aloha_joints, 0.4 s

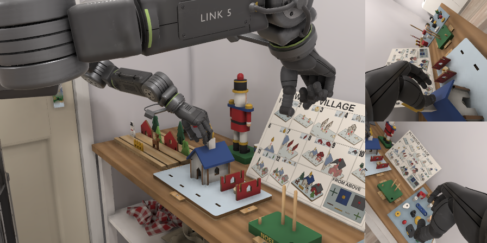R joints 63 82 -57 98 100 -63 -22, 500 -401 1117, 0 0 -100, 83 56 0, 24, tips 13 14 91, 14 65 91, 5 36 62, -9 34 55, -18 33 50. L joints 30 49 -61 119 19 -49 13, 473 124 912, 36 14 -92, -61 78 -12, 20, tips 12 -23 104, 19 -55 105, 5 -55 105, -8 -34 55, -18 -33 50. Torso joints 816. Base. Camera 203 -954 1280, 19 94 -27, 98 -21 -4
[0.518, 0.852, -1.056, 2.070, 0.323, -0.863, 0.234, 0.24, 0.012, -0.023, 0.104, 0.019, -0.055, 0.105, 0.005, -0.055, 0.105, -0.008, -0.034, 0.055, -0.018, -0.033, 0.050, 1.104, 1.425, -0.988, 1.707, 1.746, -1.093, -0.377, 0.30, 0.013, 0.014, 0.091, 0.014, 0.065, 0.091, 0.005, 0.036, 0.062, -0.009, 0.034, 0.055, -0.018, 0.033, 0.050, 0.816, 0.000, 0.000, 0.000]

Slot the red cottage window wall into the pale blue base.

[0.318, 1.035, -0.899, 2.180, 0.198, -0.901, 0.598, 0.24, 0.013, -0.024, 0.104, 0.019, -0.055, 0.105, 0.005, -0.055, 0.105, -0.009, -0.034, 0.054, -0.017, -0.033, 0.050, 1.104, 1.423, -0.988, 1.706, 1.743, -1.094, -0.376, 0.31, 0.013, 0.013, 0.091, 0.014, 0.065, 0.091, 0.005, 0.037, 0.062, -0.009, 0.034, 0.055, -0.018, 0.033, 0.049, 0.816, 0.000, 0.000, 0.000]
